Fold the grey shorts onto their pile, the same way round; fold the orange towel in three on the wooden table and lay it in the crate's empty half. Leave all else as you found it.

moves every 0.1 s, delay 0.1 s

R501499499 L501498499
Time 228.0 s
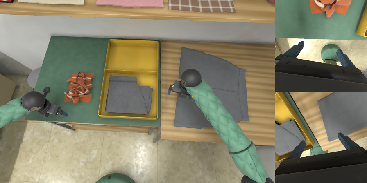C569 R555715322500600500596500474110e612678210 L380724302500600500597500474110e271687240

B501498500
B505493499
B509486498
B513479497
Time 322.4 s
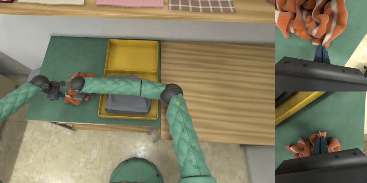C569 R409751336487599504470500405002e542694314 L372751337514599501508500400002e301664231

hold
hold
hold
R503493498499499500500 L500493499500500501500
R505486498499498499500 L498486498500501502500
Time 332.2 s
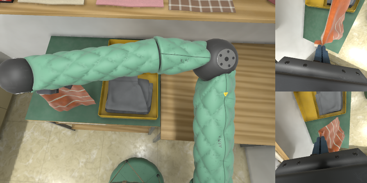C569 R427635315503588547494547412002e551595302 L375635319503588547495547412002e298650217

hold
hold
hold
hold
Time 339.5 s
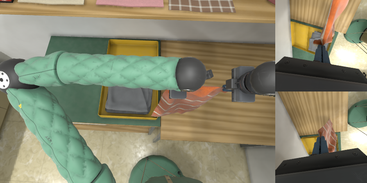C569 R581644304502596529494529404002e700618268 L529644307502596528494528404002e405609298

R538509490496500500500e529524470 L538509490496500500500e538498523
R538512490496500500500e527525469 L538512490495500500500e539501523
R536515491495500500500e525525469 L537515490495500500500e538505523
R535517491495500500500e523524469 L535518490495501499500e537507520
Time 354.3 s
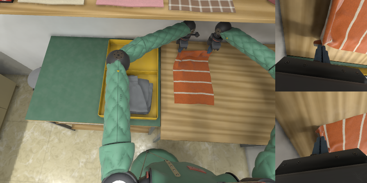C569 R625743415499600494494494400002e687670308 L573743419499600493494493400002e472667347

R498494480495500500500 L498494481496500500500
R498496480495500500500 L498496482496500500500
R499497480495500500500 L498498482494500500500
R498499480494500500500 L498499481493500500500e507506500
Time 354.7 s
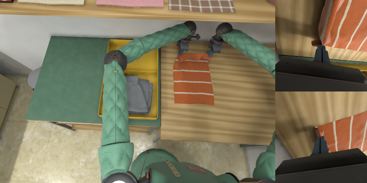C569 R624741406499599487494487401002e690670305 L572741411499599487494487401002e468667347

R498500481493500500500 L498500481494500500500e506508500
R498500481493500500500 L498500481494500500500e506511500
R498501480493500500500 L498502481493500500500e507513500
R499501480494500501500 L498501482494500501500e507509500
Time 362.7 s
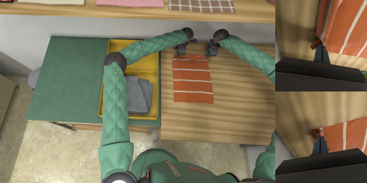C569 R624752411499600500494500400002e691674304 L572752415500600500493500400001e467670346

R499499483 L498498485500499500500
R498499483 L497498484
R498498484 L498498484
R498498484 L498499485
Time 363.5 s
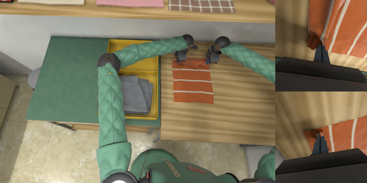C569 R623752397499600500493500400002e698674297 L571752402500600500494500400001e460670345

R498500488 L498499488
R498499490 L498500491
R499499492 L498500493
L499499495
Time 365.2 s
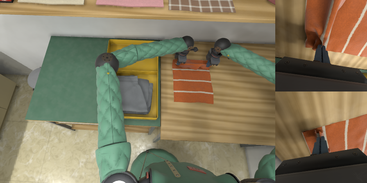C569 R623751393500600495493495400002e699674296 L570751398500600495494495400001e458669345

R499490506493500500500 L499491506492501501500
R499490506491500500500 L499491506492500501500
R499491507490499500500 L500490507491499500500
R500491507490500500500 L500491507490500500500
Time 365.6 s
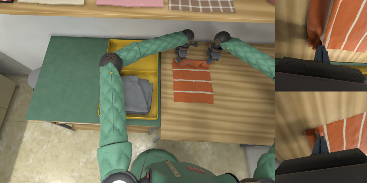C569 R623747396499599483494483402002e694673301 L570748401499599483493483402001e463670346

R499492506490500500500 L499492506490500501500
R500493505490500500500 L499494505490500501500
R499495503491500500500 L500495503491500501500e529508501
R499496501490500500500 L499497501491500501500e528509500
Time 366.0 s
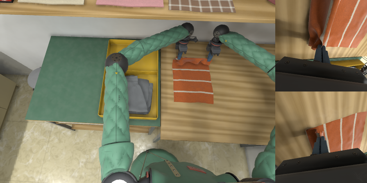C569 R623745400498595468494468405002e687673308 L571745404498595468494468405001e470672346

R499497499490500500500 L499498498490500500500
R499499497490500500500 L498500497490500500500
R499500496490500501500 L499500496490500501500
R499501495490500501500e477501516 L499500494490500501500
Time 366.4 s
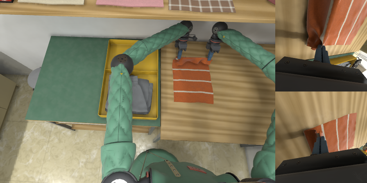C569 R623744400498589454494454411002e681673312 L571745405497589454494454411001e477675346

R499501493490500500500e477495516 L499501493490500501500
R499500493491500500500e479498513 L499502492491500500500
R499501493492500500500e479502513 L498502492492500500500
R498502493494500500500e481504512 L498501494494500500500
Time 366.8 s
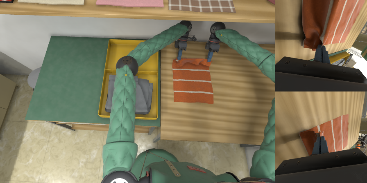C569 R623745398497582443495442418002e676671316 L571745403496582443495443418001e482679346

R498501494496500500500e483503511 L499502494496500500500
R500499497498500500500 L499501496498500501500
hold
R499499498 L499498498
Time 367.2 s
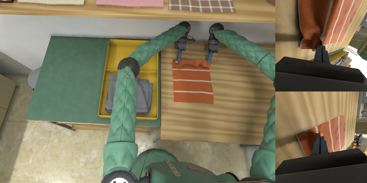C569 R623747396496577436495436423002e674669317 L570747401496577436495436423001e484681346

hold
hold
hold
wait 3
R500499496e490503506 L499499496499500499500
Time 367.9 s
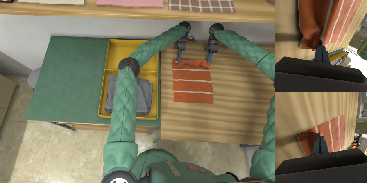C569 R623747396496577436495436423002e674670317 L570747401496577436495436423001e484681346

R500500492499500500500e491500506 L499500492
R499501489498500500500e491500506 L498501489498500500500
R499502488e494502503 L498502488498500500500
R499503489499500500500e495506502 L498504488498500500500
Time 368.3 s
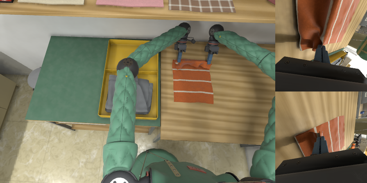C569 R623748393496576435495435424002e675667317 L570747398496576435495435424001e482682345

R499505489498500501500e493509504 L498505489498500500500
R499506490500500500500e494509504 L499506490500500500500
R499507491502500500500 L499508491502500499500
R499508492504500500500 L498509491504500499500e503506500
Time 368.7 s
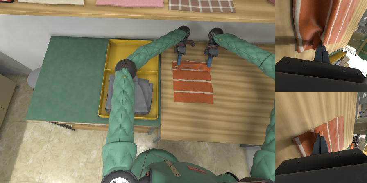C569 R623750389496575434496434425002e677667315 L570750394496575433495433426001e479684345

R498509493505500500500 L498509493505500500500e504505500
R499507496507500499500 L499507496507500500500e503501500
R499504498508500499500 L499505498508500499500
R500503499510501500500 L499503499510500499500
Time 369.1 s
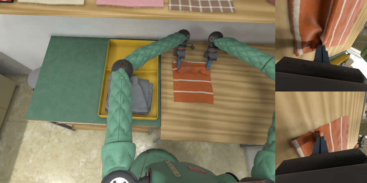C569 R622755386497580440495440420002e681668312 L570755391496580440494440420001e475684345

R500503499511501500500 L498503499511500499500
R499502499511500499500 L499502499510500499500
R499502499510500499500 L499502499510500500500
R499502499510500500500e506508494 L499502500511500500500
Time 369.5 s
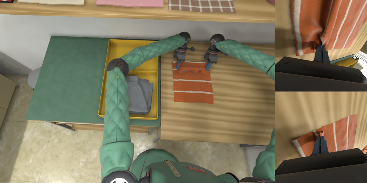C569 R622757386497588453494453412002e686666308 L570757391498588453494453412001e469682345

R499501499510500500500 L499501500510500499500
R500501499510500499500 L499500499509500499500
R499500499509500499500 L499500498508500499500
R499498499506500500500 L499499499507500499500
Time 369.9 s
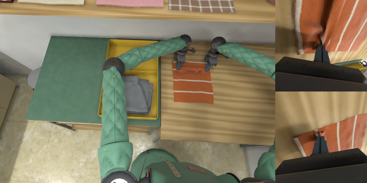C569 R622758386498594467494467406002e692666304 L570758391498594466493466406001e464679345

R499498499504500500500 L499499499505500500500
hold
R500498500501500500500 L499498499501500500500
R499498500501500500500
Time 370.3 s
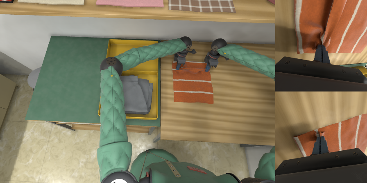C569 R622758386498596473494473404002e694666302 L570758391499596473493473404001e462678345

R499498499
R499498498500500500520 L499498499500500500520
R499498497 L499499497
R499498495501500500524 L499499496501500500524
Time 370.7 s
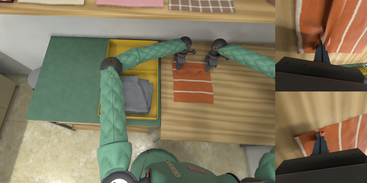C569 R622758386498597474494474404002e694666302 L570758391499596474493474404001e462678345

R499498495502500499500 L498498496502500500500
R499498495503500499513 L498498496503500500514
R499497492505500499500 L499497492506499500500
R499495488508500500511 L499495488508499500511e495496500
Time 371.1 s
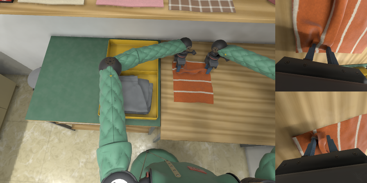C569 R622758385499597476494476403036e695665300 L570758390499597476493475403036e460677345

R499490487508500500500 L498491486508500499500e495493501
R500486488507500499503 L498487488507500499503
R499482491506500499500 L497481491505500500500
R499480493504500500500 L498480492504500500500
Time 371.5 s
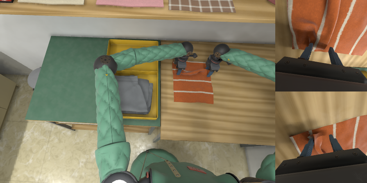C569 R622755380500599488494488401053e702663294 L569755385499599488494488401053e454673344

R500480493503500500500 L498480492504500500500
R500481492503500500504e504493496 L497481491503500500504
R499483489503500500500 L497484488502500500500
R500485486503500500500 L497486485503500499500
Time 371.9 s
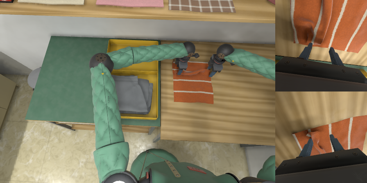C569 R622747377500600494494494400057e705659289 L568747382499600494494494400057e451668344

R500488484502500500500 L497487483503500499500
R499488484502500500500 L497488482502500500500e499495500
R499490484502500500500 L497490483502500500500e499494500
R500492485502500500503 L498493484502500500503
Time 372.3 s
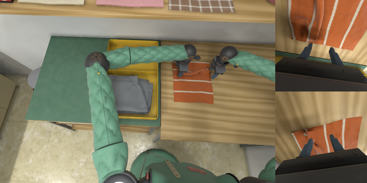C569 R623742370500600498494498400057e710657284 L567742375500600498494498400057e447664343

R499494487 L498494486
R499496490501500499500 L498495489
R499498494
R499498497500500500500
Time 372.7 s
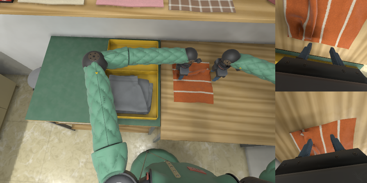C569 R623740365500600500494500400060e712657280 L567739369500600500494500400060e445662343

R499498499 L499499499
L499499499501500500500
L499498499
hold
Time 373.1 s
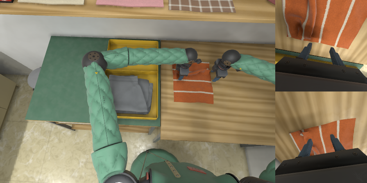C569 R623740365500600500494500400060e713657280 L567740369500600500494500400060e445662343

hold
hold
R499499506500501500500 L499499506
R499499513500502500500 L500499513500500500505
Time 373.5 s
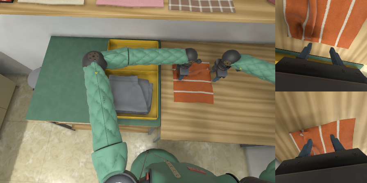C569 R623740365500600500493500400060e713657280 L567739369500600500494500400060e445662343

R500500519500504500500e488499516 L501501519
R500501523501505500503e487501518 L501502523500500500508e508507502
R500502523501505500500 L501502523e513506503
R500503521500505500505 L501502522501499500503e513504503
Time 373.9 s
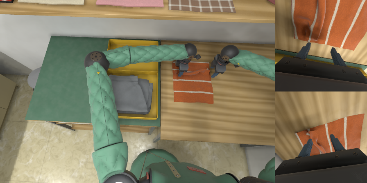C569 R623740373500600500488500401060e709656284 L567741377500600500494500400068e447663343

R500505518500505499500 L500506519e513508503
R499504516501505499500 L500505518500499499504e513510503
R500505514501505500500 L500505516
R500507513501504500500 L500507514501500500504
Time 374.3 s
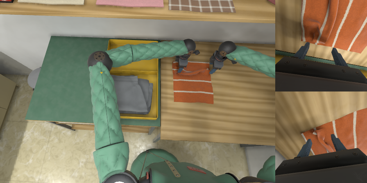C569 R623743383500600500480500402065e705658290 L568743387500600500495500400075e450664344

R499510511500503500500 L500511511501500500500
R500513509500503500500 L500513510500500500503
R500515506 L499515509
R500514505501502500500e490508511 L500514506
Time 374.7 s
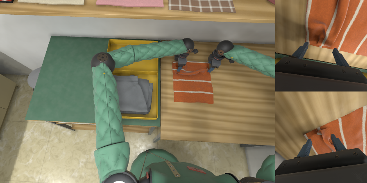C569 R624748387500600500475500403065e703661293 L568748392500600500495500400082e453668345

R499512503 L500512503e511512501
R499507501 L499509502e510508501
R499503500
L499501498
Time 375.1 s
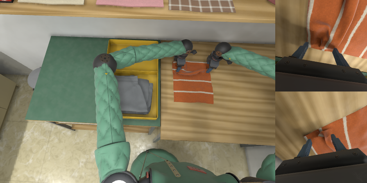C569 R624754389500600501473501404065e701661295 L569755395500600500495500400082e455670345

R499498499500501500500
hold
hold
R500500499 L499499499
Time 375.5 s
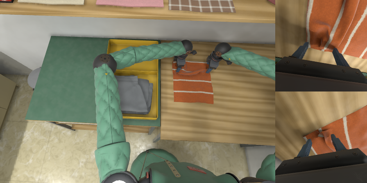C569 R624755389500600501473501404065e701662295 L569755395500600500495500400082e455671345

R500501499 L500501500
R500502499 L500503500501499500500
R499503499 L499503500501499500496
R499504499 L499503500
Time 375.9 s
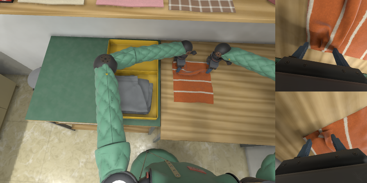C569 R624756389500600501473501404065e701662295 L569756395500600501496501400082e455671345

R499503499 L499503501500500499491
R499503499500499499500 L499503501
R499503499 L499503502501500500494
R499502499500500500500 L500504502
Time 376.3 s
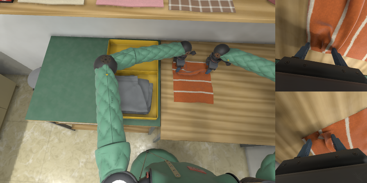C569 R624758389501600500473501404065e700663295 L569758396501600501496501400067e455673345

R500502499 L499503502500499500495
R499502499 L499502502
R499501499 L499501502500500500497
R499500499 L499501501
